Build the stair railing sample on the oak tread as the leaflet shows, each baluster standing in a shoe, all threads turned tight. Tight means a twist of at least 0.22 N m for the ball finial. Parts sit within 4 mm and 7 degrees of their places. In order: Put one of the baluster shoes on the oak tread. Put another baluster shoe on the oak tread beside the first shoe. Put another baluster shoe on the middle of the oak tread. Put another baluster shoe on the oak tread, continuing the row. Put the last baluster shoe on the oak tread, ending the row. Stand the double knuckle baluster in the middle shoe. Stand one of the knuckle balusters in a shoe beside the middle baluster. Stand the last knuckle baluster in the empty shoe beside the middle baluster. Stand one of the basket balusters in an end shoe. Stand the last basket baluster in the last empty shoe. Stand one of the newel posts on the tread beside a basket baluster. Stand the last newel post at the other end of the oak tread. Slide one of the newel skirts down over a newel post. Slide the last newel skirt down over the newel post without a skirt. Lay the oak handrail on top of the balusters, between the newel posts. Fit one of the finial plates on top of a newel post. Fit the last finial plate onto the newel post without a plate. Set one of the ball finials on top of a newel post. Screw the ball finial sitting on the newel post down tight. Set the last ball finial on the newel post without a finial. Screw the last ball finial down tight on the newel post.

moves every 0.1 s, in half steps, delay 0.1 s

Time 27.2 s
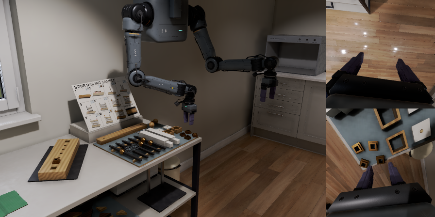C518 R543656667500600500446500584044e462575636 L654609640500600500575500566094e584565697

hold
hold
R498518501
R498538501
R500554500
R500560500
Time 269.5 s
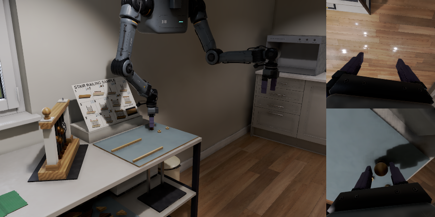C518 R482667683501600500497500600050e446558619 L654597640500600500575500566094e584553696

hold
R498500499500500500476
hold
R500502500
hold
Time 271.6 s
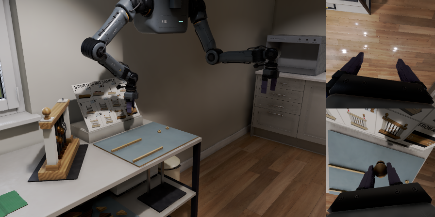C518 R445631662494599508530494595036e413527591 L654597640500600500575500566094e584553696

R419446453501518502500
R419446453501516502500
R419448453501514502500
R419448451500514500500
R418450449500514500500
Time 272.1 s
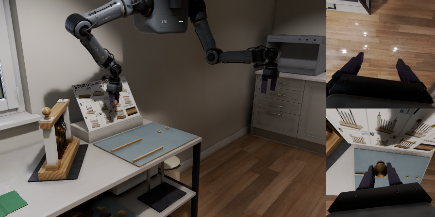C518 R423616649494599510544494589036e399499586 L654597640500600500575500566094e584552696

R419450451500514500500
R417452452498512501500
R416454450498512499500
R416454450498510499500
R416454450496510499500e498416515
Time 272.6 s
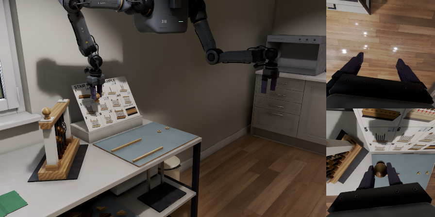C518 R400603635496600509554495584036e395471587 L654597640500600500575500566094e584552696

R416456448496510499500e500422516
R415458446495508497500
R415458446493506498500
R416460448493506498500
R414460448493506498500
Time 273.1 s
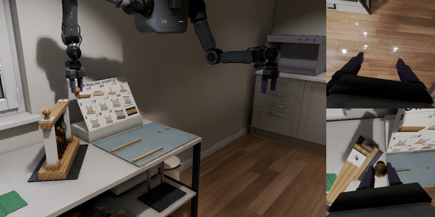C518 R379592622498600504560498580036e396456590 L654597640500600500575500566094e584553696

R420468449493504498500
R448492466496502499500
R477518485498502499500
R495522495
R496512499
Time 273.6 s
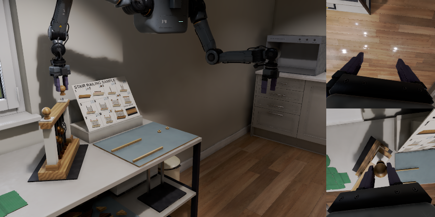C518 R365590613501600501563499578036e396454591 L654597640500600500575500566094e584553696

hold
hold
hold
R500506500498500501500
R500510500
R502512499
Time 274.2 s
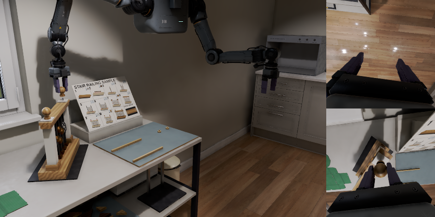C518 R364591613500600500563500578036e395457590 L654597640500600500575500566094e584553696

R500510500
R501512502
R500512500
R500508500
hold
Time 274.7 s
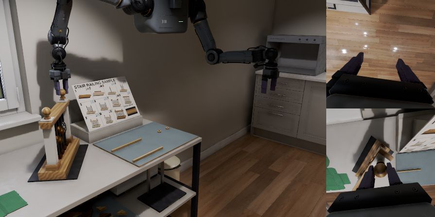C518 R364594613500600500563500578036e395460590 L654597640500600500575500566094e584553696

hold
hold
R500504500
R500508500
R500508500
R500504500
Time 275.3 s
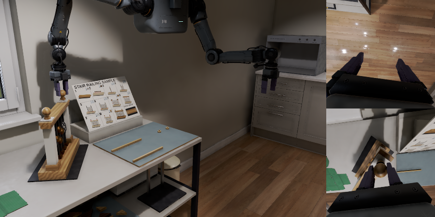C518 R364595613500600500563500578036e395461590 L654597640500600500575500566094e584553696

hold
hold
R502504499500500500510
R502504499500500500508
hold
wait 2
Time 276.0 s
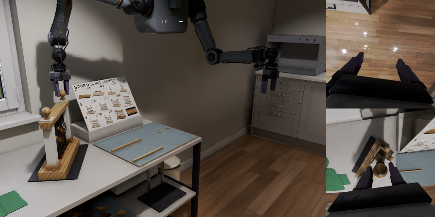C518 R365596613500600500563500578046e395461590 L654597640500600500575500566094e584553696

hold
R498500501500476500500
R500500500498432501500
R500500500498404501500
R500500500500396500500
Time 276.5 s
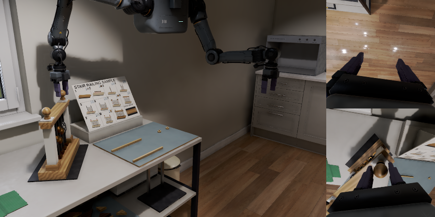C518 R364596613500600499533501594044e395462589 L654597640500600500575500566094e584553696

R500500500500394500500
R500500500500394500500
R500500500498394501500
R500500500498394501500
R501500502501394502500
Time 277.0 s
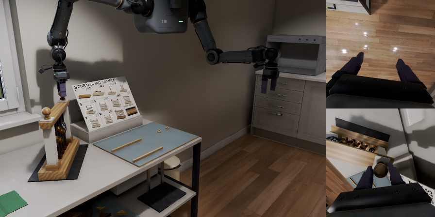C518 R364596613501600499438501578044e396464586 L654597640500600500575500566094e584553696

R500500500501394502500
R500500500498394501500
R500500500498394501500
R502500499500394500500
R500500500500394500500
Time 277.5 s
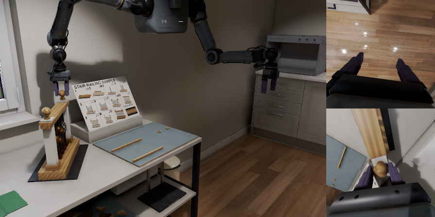C518 R364596613500600499402500479044e398466585 L654597640500600500575500566094e584553696

R500500500500394500500
R500500500500394500500
R500500500498418501500
R500500500500462500500
R502500499500492500500
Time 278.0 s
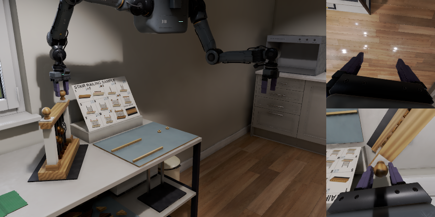C518 R364596614501600499445500417044e398467584 L654597640500600500575500566094e584553696

hold
R498500501500500500482
hold
R500500500
hold
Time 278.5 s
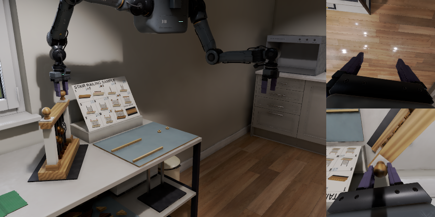C518 R364596613501600499445500416036e398467584 L654597640500600500575500566094e584553696

hold
hold
R500500500500526500500
R500500500500570500500
R500500500500600500500
R500500500502608499500e496490507
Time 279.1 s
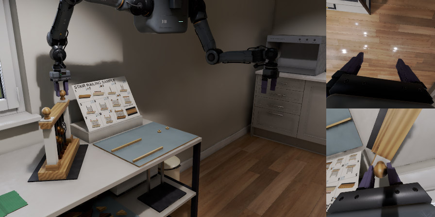C518 R364596613500600499420500440036e398467584 L654597640500600500575500566094e584553696

R501500502501610498500
R502500501499610498500
R502500501499610498500
R500500500501610498500
R500500500501610498500
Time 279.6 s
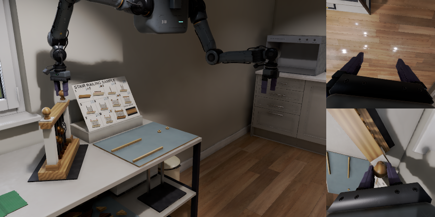C518 R364596613500600499408500539036e397465585 L654597640500600500575500566094e584553696

R500500500499610498500
R502500499499610498500
R502500499499610498500
R500500500499610498500e492494510
R500500500499610498500
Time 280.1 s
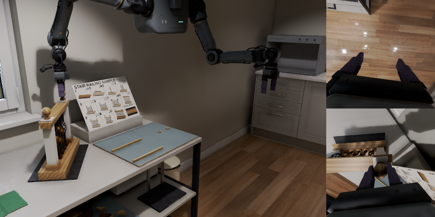C518 R364596613500600500488500599036e396464587 L654597640500600500575500566094e584553696

R500500500499610498500
R500500500500610500500
R500500500500610500500e500500500
R500500500500608500500
R500500500500608500500
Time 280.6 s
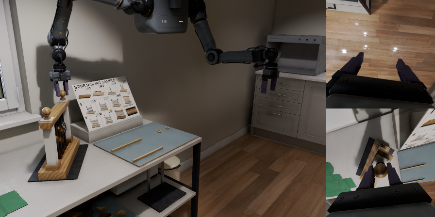C518 R364596613500600499580500560036e395463588 L654597640500600500575500566094e584553696

R500500500500610500500e501502498
R500500500499610498500
R500500500501610498500
R500500500501610498500
R502500499499610498500
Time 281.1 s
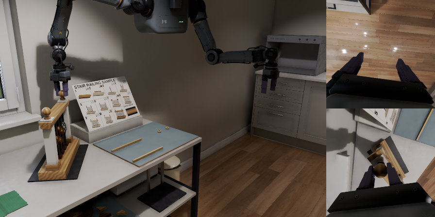C518 R364596613500600499588500452036e395462589 L654597640500600500575500566094e584553696

R502500499499586498500
R502500499499540498500
R502500499499510498500
hold
hold
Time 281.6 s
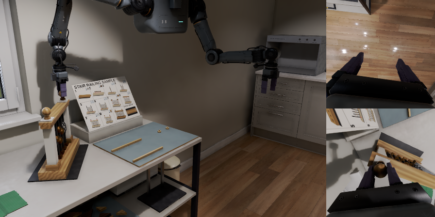C518 R364596613500600500563500422036e394461590 L654597640500600500575500566094e584553696

R500500500499500498510
R500500500499500498508
hold
hold
hold
hold
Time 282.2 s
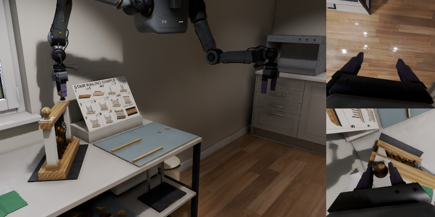C518 R364596614501600500563499422044e394461590 L654597640500600500575500566094e584553696

R500500500498476501500
R500500500498436501500
R500500500501408502500
R500500500501400502500
R502500499500398500500
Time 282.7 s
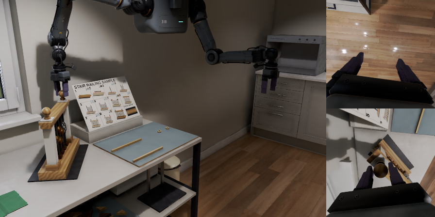C518 R364596613500600499593500463044e395462589 L654597640500600500575500566094e584553696

R500500500500398500500
R500500500500398500500
R500500500498398501500
R500500500498398501500
R500500500501400502500
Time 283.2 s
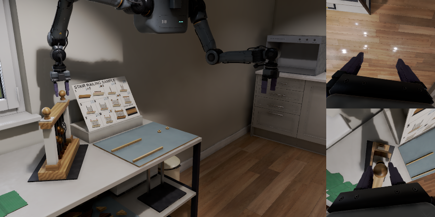C518 R364596614501600499583500556044e396464587 L654597640500600500575500566094e584553696

R500500500501400502500
R500500500498398501500
R500500500498398501500
R500500500500398500500
R500500500500398500500
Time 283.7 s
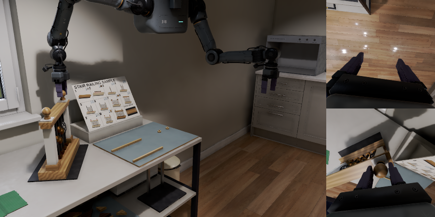C518 R364596613500600499501501600044e397466585 L654597640500600500575500566094e584553696

R500500500500398500500
R500500500499398502500
R500500500498400501500
R501500502500400500500
R500500500500398500500
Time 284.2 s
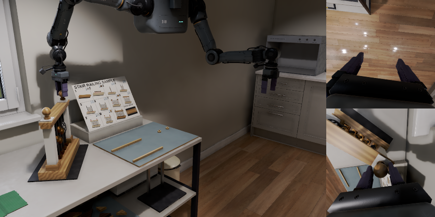C518 R364596614501600499418501558044e398467584 L654597640500600500575500566094e584553696

R500500500498398501500
R500500500498398501500
R500500500501398502500
R500500500501398502500
R500500500500398500500
